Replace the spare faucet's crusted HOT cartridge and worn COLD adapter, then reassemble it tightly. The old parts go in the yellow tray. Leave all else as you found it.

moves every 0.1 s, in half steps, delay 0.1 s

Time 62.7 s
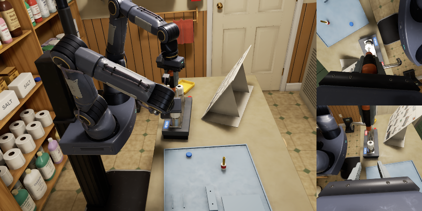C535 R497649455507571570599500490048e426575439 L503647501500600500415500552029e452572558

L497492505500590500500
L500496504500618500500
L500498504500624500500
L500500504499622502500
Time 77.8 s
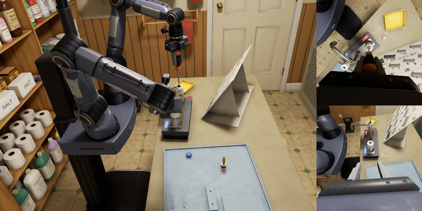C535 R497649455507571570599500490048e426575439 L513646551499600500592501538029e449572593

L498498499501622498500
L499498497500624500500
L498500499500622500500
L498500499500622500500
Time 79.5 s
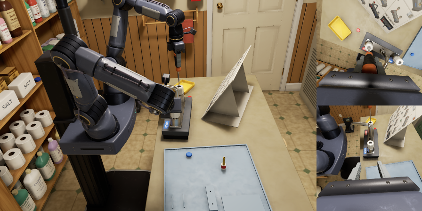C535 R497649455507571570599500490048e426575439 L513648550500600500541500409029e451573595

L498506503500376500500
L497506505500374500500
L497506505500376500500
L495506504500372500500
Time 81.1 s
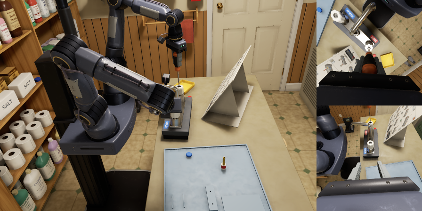C535 R497649455507571570599500490048e426575439 L512648551500600500433500574029e446570589

L498506499500374500500
L500504500498382499500
L499496502498424499500
L497490501498476499500
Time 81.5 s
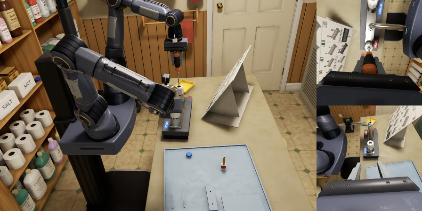C535 R497649455507571570599500490048e426575439 L512647550500600500400500501029e445570587

L496488502500540500500
L496494502500590500500
L498498503500618500500
L498498503500620500500
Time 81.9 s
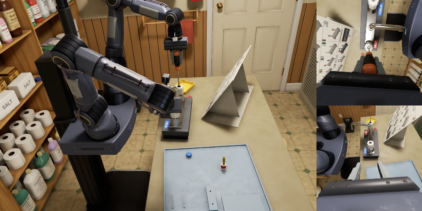C535 R497649455507571570599500490048e426575439 L512646550500600500407500535029e445570588

L498498503500624500500
L498498503500622500500
L498498503500624500500
L498498503500624500500
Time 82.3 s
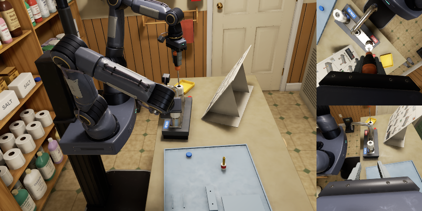C535 R497649455507571570599500490048e426575439 L512646551500600500467500595029e446571590

L499500502500620500500
L501500503500622500500
L501498503500622500500
L501498503500622500500
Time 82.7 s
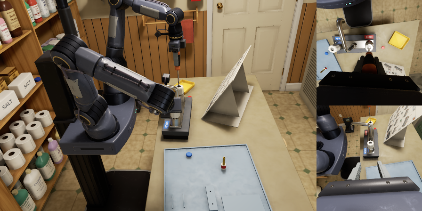C535 R497649455507571570599500490048e426575439 L512646551500600500551501586029e448571592

L500498500500620500500
L500500500500622500500
L500498500501622498500
L499498502501624498500
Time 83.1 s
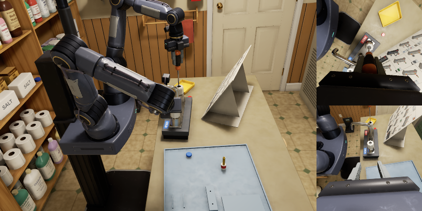C535 R497649455507571570599500490048e426575439 L513646551499600500598501518029e449572593

L498498499500624500500
L498500499500622500500
L498498499500622500500e502500501
L498498499500622500500
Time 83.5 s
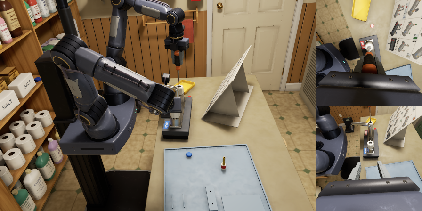C535 R497649455507571570599500490048e426575439 L513646551500600501577500436029e450572594

L497498498500620500500
L496500500500612500500
L497508501500576500500
L499514502500532500500
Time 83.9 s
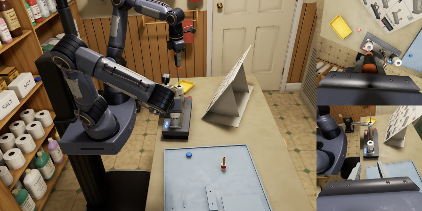C535 R497649455507571570599500490048e426575439 L513646550500600501507501400029e450573595

L497512501
hold
hold
hold
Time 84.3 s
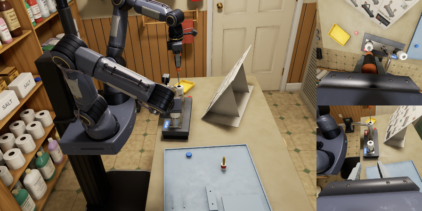C535 R497649455507571570599500490048e426575439 L513648550501600501500501400029e451573595

L498506503499450502500
L498506503499402502500
L498506503500378500500
L498506503500376500500
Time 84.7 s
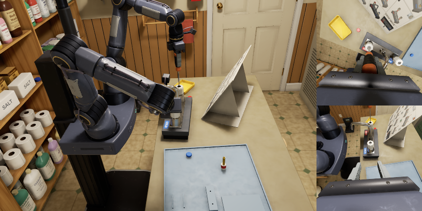C535 R497649455507571570599500490048e426575439 L513647550500600500542500409029e450573594

L498506503500376500500
L497506505500374500500
L495506504500376500500
L495506504500376500500
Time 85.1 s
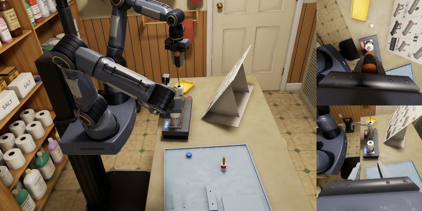C535 R497649455507571570599500490048e426575439 L513647551500600500596500472029e449572593

L496506502500374500500
L495506501500374500500
L495506501500374500500
L495506501498374499500
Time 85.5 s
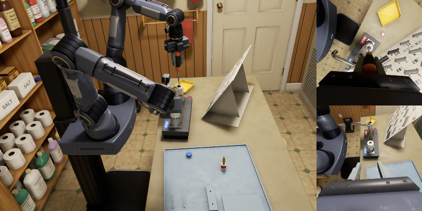C535 R497649455507571570599500490048e426575439 L513647551500600500584500555029e448571592

L495506501498374499500
L495506501498374499500
L497506501499376502500
L497506501499376502500
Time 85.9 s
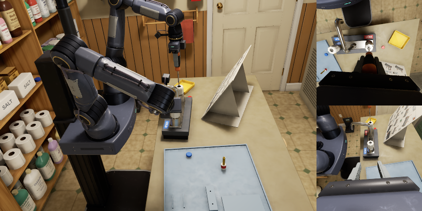C535 R497649455507571570599500490048e426575439 L512647551500600500512500599029e447571590

L497506498500374500500
L496506500500374500500
L497504501498376499500
L497504501498374499500
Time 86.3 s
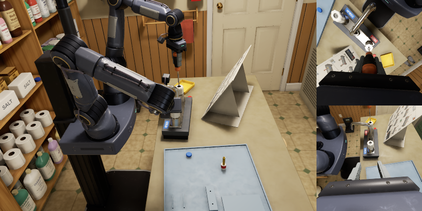C535 R497649455507571570599500490048e426575439 L512647550500600500433500574029e446570589

L498504499500372500500
L498504499500382500500e495496481
L497496501500424500500
L497490501500474500500
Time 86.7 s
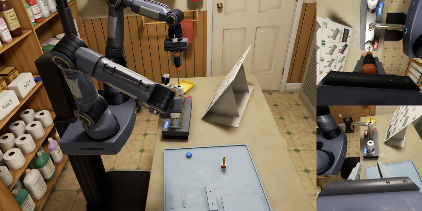C535 R497649455507571570599500490048e426575439 L512647550500600500400500501029e445570586

L496488502500540500500
L498494503500590500500
L498498503500618500500
L498498503499624502500
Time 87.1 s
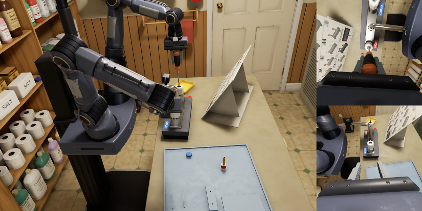C535 R497649455507571570599500490048e426575439 L512646550500600500406500535029e445570588

L498498503500622500500
L498498503500622500500
L498498503500624500500
L498498503500624500500
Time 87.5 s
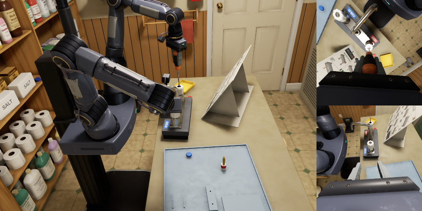C535 R497649455507571570599500490048e426575439 L512646551500600500466500594029e446570590

L498500503500624500500
L498500503500624500500
L501498503500622500500
L502498501500622500500
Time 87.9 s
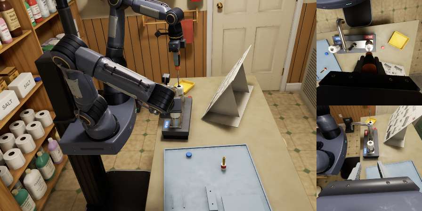C535 R497649455507571570599500490048e426575439 L512646551500600500551500586029e447571591

L500498500500622500500
L500498500500620500500
L499498502500622500500
L500500500500622500500
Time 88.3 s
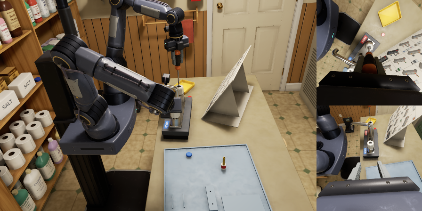C535 R497649455507571570599500490048e426575439 L513646551499600500598501518029e449572593

L498500499500624500500
L498498499500624500500
L498498499500624500500
L498498499498624499500
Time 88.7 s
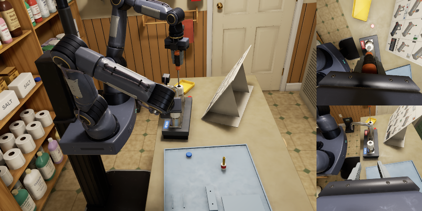C535 R497649455507571570599500490048e426575439 L513646551500600501577501436029e450572594

L498500499498622499500
L497500501500614500500
L497506501500576500500
L497512501500532500500
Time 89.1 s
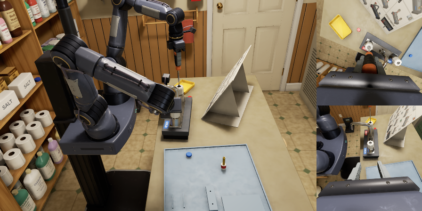C535 R497649455507571570599500490048e426575439 L513646550500600500507500400029e451573596

L497512501
hold
hold
L498506503500450500500
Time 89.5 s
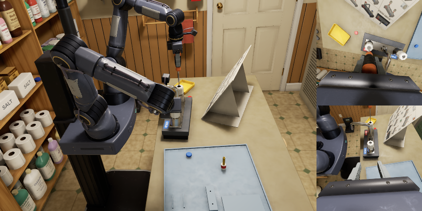C535 R497649455507571570599500490048e426575439 L513647550500600500500500400029e451573596

L498506503500402500500
L498506503500376500500
L498506503500376500500
L498506503499374502500
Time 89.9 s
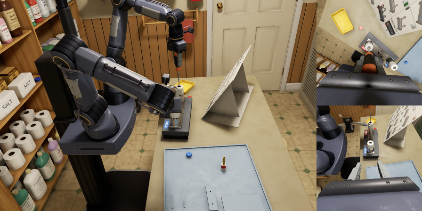C535 R497649455507571570599500490048e426575439 L513647550500600501560500420029e450573594

L497506505500374500500
L495506504500376500500
L495506504500374500500e491494488
L496506502500376500500
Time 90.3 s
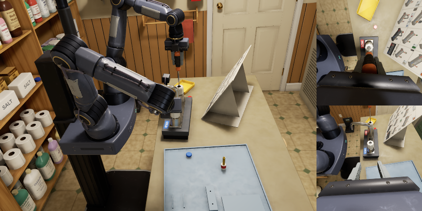C535 R497649455507571570599500490048e426575439 L513647551500600500600500494029e449572593

L495506501500376500500
L495506501500374500500
L495506501498374499500
L495506501498376499500
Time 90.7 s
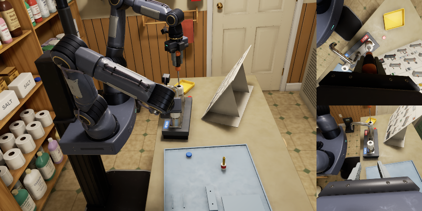C535 R497649455507571570599500490048e426575439 L513647551500600500569500572029e447571591

L495506501499376502500
L497506501499376502500
L496506500500376500500
L496506500500374500500
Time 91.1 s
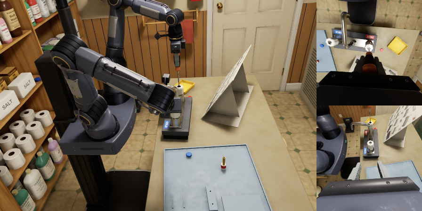C535 R497649455507571570599500490048e426575439 L512647551500600500491500600029e447570589

L496506500498372499500
L497504501498376499500
L498504499500376500500
L498504499500376500500
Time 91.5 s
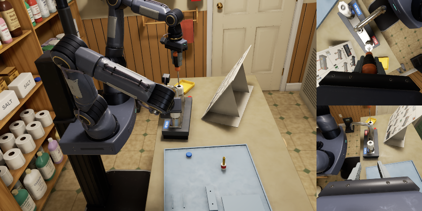C535 R497649455507571570599500490048e426575439 L512647550501600500418500557029e446570588

L498504499500384500500
L497496501498422499500
L497490501498474499500
L496488502500540500500
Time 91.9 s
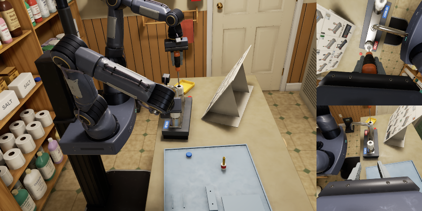C535 R497649455507571570599500490048e426575439 L512647550501600500400501496029e445570587

L498494503500590500500
L498498503500616500500
L497498505500620500500
L497498505500624500500
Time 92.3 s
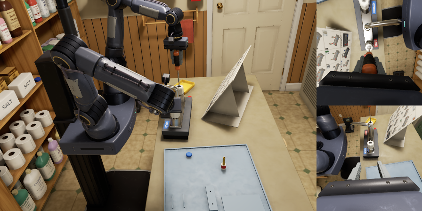C535 R497649455507571570599500490048e426575439 L512646550500600500416501555029e445570589

L498498503500622500500
L498500503500624500500
L498498503502624501500
L498498503502622501500
